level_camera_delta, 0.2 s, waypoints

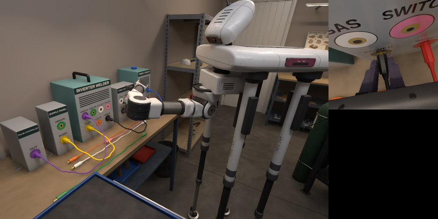R -238 473 1080, -49 83 27, 49 0 87, 18. Base. Camera 558, 1 39 92, 100 -3 0

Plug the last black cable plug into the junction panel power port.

R491500505501500501482
